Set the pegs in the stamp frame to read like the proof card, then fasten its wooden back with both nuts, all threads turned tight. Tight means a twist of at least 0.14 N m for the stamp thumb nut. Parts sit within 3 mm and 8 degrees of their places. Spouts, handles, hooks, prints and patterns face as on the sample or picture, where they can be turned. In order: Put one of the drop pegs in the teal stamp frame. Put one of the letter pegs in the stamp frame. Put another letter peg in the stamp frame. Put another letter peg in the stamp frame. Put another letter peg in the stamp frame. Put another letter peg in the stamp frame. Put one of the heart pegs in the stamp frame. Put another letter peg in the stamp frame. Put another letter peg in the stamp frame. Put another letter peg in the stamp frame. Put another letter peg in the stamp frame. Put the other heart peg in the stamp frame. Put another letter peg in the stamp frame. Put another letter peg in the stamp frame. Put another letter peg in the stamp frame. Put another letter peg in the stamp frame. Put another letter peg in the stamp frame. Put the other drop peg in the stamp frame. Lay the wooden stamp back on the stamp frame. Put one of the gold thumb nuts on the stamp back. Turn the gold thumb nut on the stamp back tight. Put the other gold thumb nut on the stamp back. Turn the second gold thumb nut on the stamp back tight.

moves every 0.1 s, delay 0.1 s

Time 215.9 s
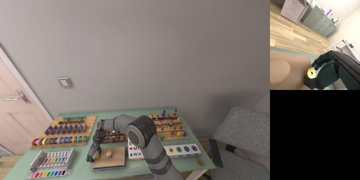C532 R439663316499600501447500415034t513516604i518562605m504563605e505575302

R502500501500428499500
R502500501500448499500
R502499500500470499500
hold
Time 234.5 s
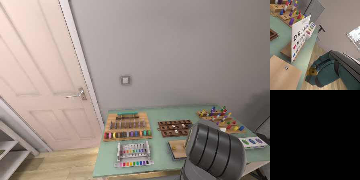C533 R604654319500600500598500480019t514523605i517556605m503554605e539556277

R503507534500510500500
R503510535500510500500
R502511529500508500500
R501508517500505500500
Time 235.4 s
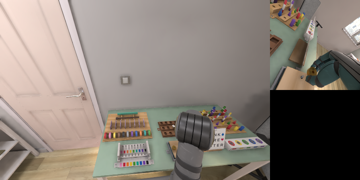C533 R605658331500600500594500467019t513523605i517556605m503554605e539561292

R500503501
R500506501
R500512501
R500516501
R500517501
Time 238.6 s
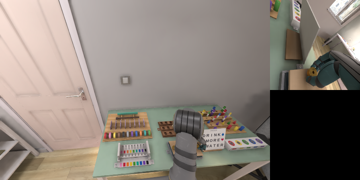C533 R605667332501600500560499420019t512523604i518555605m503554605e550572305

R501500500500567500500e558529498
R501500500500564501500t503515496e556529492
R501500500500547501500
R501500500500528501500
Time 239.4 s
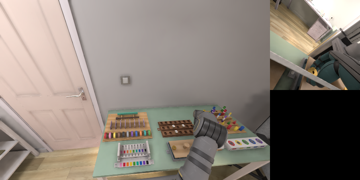C533 R605667332500600500477500403019t511523605i518555605m503555605e569582303

Rt502508499i500495499m500497499
Rt499500500i500499500m500500501e504500496
R500500500500498500500t500499500i500501500m500501500
R500500500500497500500t500499500i500502500m500502500
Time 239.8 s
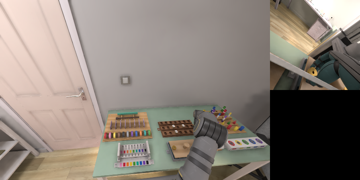C533 R605667332500600500477500403021t511521605i518556606m503555606e569582302

R500500500500491500500t500499500i500502500m500502500e504498494
R500500501500481500500t500498500i500503500m500503500e503494491
R500500501500467500500t501494500i500505500m500506500
R500500501500453500500
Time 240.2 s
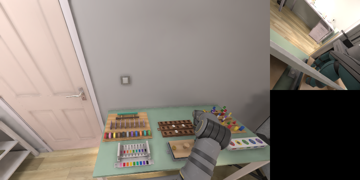C533 R605667332500600500489500401026t511519605i518558606m503558606e570581300

R499500501501442500500t501497500
R499499501500436500500
R498499501500434500500t501501500
R498499501500433500500
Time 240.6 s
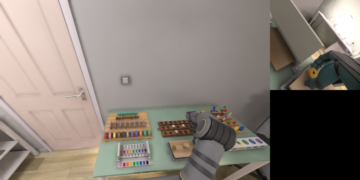C533 R605667332500600500539500408034t512515605i518562606m503562606e566575297

R498499500500440500500
R499498499500452500500
R500498498500468500500
R500498499500483500500
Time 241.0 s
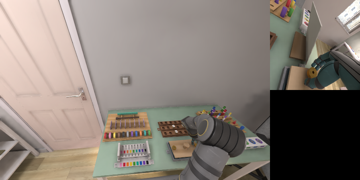C533 R605667332500600500590500457033t513516605i518562606m503562606e558565288

hold
hold
hold
R501500500500501500500t500505500i499496500m500496500
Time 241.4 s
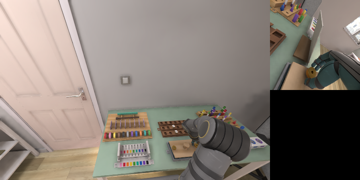C533 R605667332500600500594500467033t513516605i518562606m503562606e557564287

R501500501500502500500t500507500i499494500m500494500
R501500501500505500500i500494500m500494500
R501500501500508500500i500494500m500494500
R501500500500515500500t500501499i500494499m500494499
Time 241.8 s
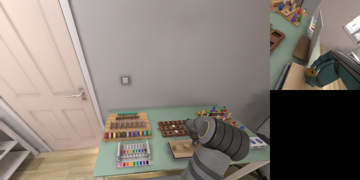C533 R605667332500600500593500464023t512521605i518557606m503557606e558564288

R501500500500524500500i500499499m500494499
R501500500500540500500m500494499
R500500500500556500500t501509498i500496499m500499499
R499500501500568500500t502515497i500492498m501499499
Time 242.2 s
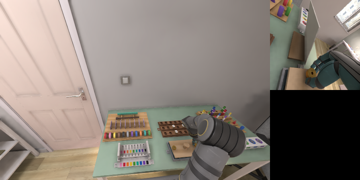C533 R606667332500600500579500439022t511519605i518555605m503552606e560567291

R499500501499573500500t503520495i499489497m501497498
R499500500499575500500m501495498e528536519
R499500500499572500500e534535507
R500500500500553500500t504517496
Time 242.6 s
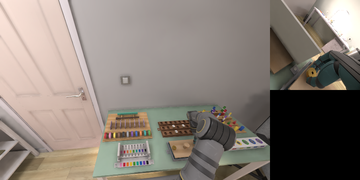C533 R605667331501600500504500400020t510521604i517554605m504553605e570579299

hold
hold
R501500500500504500500
hold
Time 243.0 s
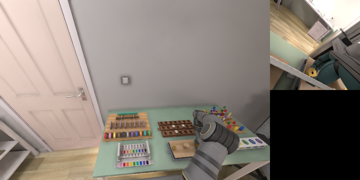C533 R605667332500600500477500403020t511521605i517554605m504553605e574583299

hold
Rt505517495i500489497
Rt503509498i500494499m500497499
Rt499500500i499500500m500499500
R501500500500498500500t500499500i500501500m500501500
R500500500500497500500t500499500i500502500m500502500
R500500501500490500500t501498500i500502500m500503500
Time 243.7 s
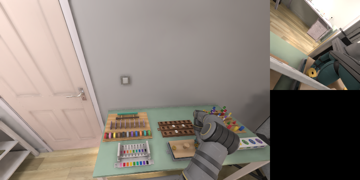C533 R605667331500600500477500403023t510519605i517555606m504554606e574583298

R500500501500481500500t501498500i500503500m500503500
R500500500500466500500t501495500i500506500m500507500
R500499500500449500500t501497500
R500499500500436500500t502499500
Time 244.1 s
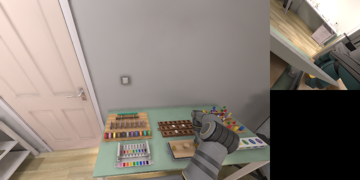C533 R605667332500600500500500400031t511516605i517560606m504560606e571579298

R500499501500428500500
R500499501500426500500
R500499501500425500500
R499500500499437500500
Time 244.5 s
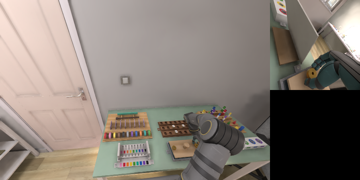C533 R606667332500600501569500428034t513516605i517562606m504562606e564569291

R498500500499458500500
hold
hold
hold
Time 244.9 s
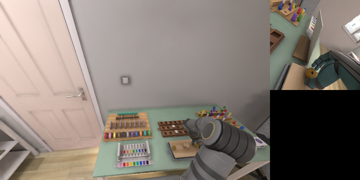C533 R605667332500600500594500467034t513516605i517562606m504562606e560565286

hold
R500500501500502500500t500505500i500496500m500497500
R500500501500503500500t500507500i500494500m500494500
R500500501500505500500i500494500
R500499501500508500500t500501500i500494500m500494500
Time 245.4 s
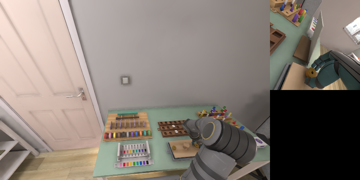C533 R605667332500600500594500466026t513520605i517558606m504559606e560565287

R500499500500515500500i500494500m500494500
R500500500500524500500i500499500m500494500
R500500500500540500500t501503499i500497499m500499499
R500500500500556500500t501509498i500494498m500499499e521526522
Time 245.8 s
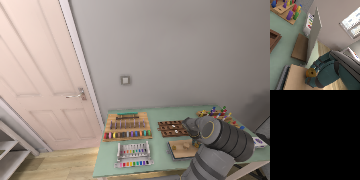C533 R605667332500600500589500454023t512519605i518555606m504554606e561566288

R500500500500568500500t502514497i500491497m500497498
R499500500500573500500t502514497
R499500500500575500500t503515496i499491497m500495498
R499500501499571500500t503516496i499490497
